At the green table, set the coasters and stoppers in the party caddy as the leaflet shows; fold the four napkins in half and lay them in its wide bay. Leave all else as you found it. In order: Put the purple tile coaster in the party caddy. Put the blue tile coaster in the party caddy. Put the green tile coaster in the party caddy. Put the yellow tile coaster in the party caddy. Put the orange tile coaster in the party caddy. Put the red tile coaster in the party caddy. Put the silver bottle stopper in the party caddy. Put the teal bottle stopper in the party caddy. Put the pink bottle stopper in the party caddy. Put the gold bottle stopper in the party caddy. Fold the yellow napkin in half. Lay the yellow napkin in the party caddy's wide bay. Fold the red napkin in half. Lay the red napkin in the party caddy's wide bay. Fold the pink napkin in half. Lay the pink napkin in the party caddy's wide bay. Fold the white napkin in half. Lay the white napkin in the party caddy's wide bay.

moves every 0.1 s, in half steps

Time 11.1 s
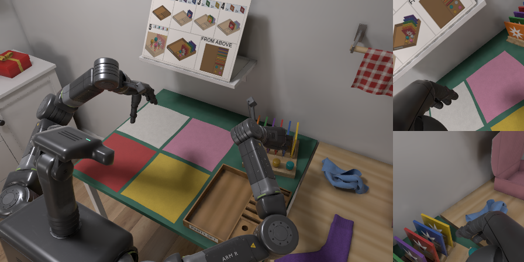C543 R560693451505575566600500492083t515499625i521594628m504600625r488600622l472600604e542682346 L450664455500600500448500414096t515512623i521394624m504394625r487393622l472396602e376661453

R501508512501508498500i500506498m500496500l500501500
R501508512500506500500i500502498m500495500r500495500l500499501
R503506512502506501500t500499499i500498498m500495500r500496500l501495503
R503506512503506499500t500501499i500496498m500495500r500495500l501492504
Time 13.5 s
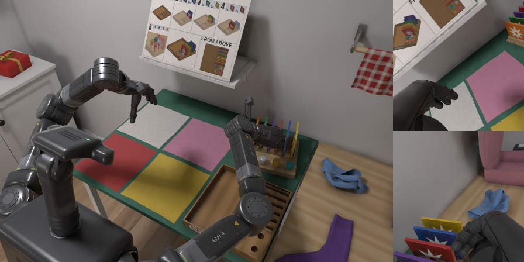C543 R566706468524570567595499467029t515523625i521566625m504567625r488567622l472590609e531686366 L450664455500600500448500414096t515512623i521394624m504394625r487393622l472396602e375661453

R504510511t500504500
R502510510t500504500i500497500m500496500r500496500
R501508507t500505500
R500504504t500505500i500498500
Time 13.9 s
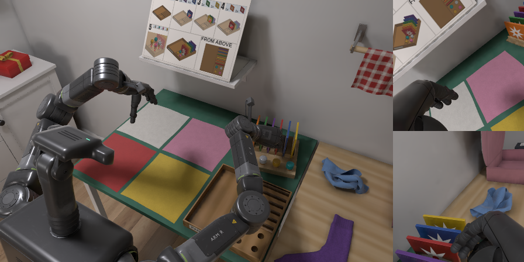C543 R567708470524570567595499467020t515528625i521563625m504563625r488563622l472590609e529687368 L450664455500600500448500414096t515512623i521394624m504394625r487393622l472396602e375661453

R501502503t500504499i500497500m500499500
Rt501512496i500492498m500496499
R500500500t500501500i500499500m500499500l500496500
R498498499t500507498i500497499m500498499l500490500
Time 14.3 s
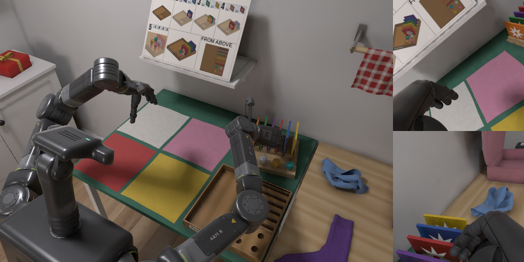C543 R567709471524570567595499467010t516535623i521559625m504561625r488563622l473587609e529688368 L450664455500600500448500414096t515512623i521394624m504394625r487393622l472396602e375661453

Rt499495502i500504501m500502501l500478500
hold
Ri500504501l500487500
Rm500501500
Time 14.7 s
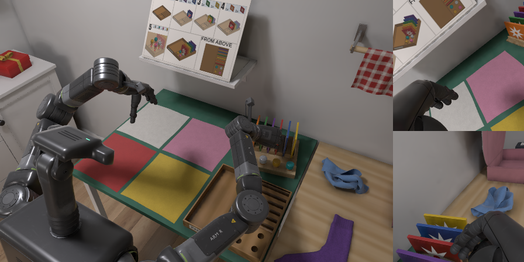C543 R567709471524570567595499467015t515532624i521562626m504562626r488563622l472566609e529688368 L450664455500600500448500414096t515512623i521394624m504394625r487393622l472396602e375661453

R498498499t500498500i500502500m500502500r500502500l500499500
R500500500t500498500
R499502502501500503500t500498500i500502500m500502500l500502500
R501504503t500498500m500502500r500501500l500502500
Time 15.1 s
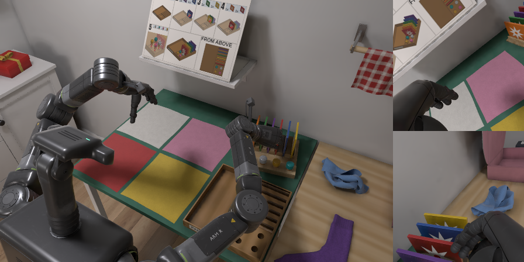C543 R567710471523570567595500467020t515530624i521564626m504564626r488565622l472567609e528688369 L450664455500600500448500414096t515512623i521394624m504394625r487393622l472396602e375661453

R501504503t500498500i500502500r500502500l500502500
R501504503t500498500
R500504504
R501506507
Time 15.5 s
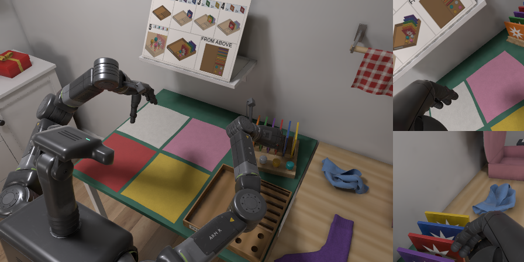C543 R567711473523570567595500467023t515528624i521566625m504566626r488567622l472568609e527688370 L450664455500600500448500414096t515512623i521394624m504394625r487393622l472396602e375661453

R502508510
R502510510
R503508508
R503508508500500500500
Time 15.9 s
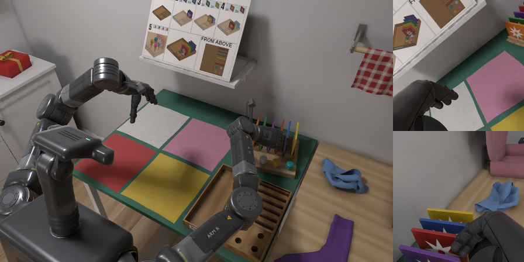C543 R568714475523571567595500467023t515528624i521566625m504565626r488567622l472568609e525689372 L450664455500600500448500414096t515512623i521394624m504394625r487393622l472396602e376661453

R503506508m500501500
R501506507
hold
R497500501
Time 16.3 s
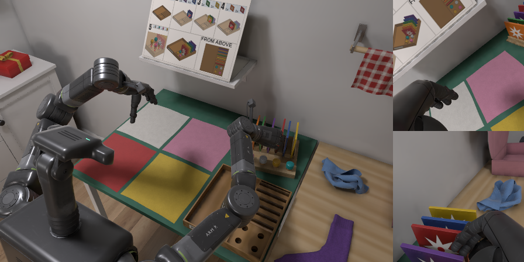C543 R569715476523571567595501467023t515528624i521566625m504566626r488567622l472568609e523689374 L450664455500600500448500414096t515512623i521394624m504394625r487393622l472396602e376661453

Rm499500499
R499498497
hold
hold
Rm501500501
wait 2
